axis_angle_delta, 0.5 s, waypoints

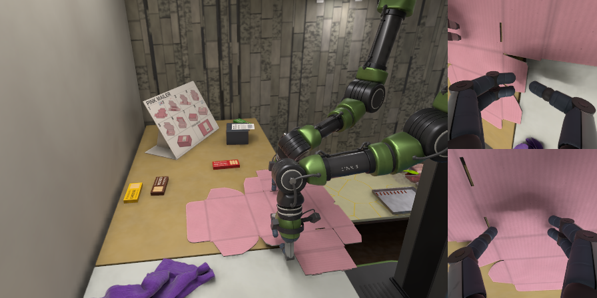R 520 -93 28, 9 0 -100, 1 100 0, 84, tips 0 -51 146, 12 50 147, -12 50 147. L 584 138 37, 0 -43 -90, 0 90 -43, 19, tips 0 19 129, 12 -18 130, -12 -18 131. Base. Camera 809 766 643, -11 -90 -43, -99 14 -4

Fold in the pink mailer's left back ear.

right position: -0.1 0.0 -1.9; rotation: 0.24 0.39 -0.89 0.1; gripper: 8.5; thumb: 0.0 0.0 0.0; index: 0.0 0.0 0.0; middle: 0.0 0.0 0.0
left position: 0.1 -2.0 -2.3; rotation: -1.00 -0.03 0.00 4.7; gripper: 2.0; thumb: 0.0 0.0 0.0; index: 0.0 0.0 0.0; middle: 0.0 0.0 0.0
base: 0.0 0.0 0.0
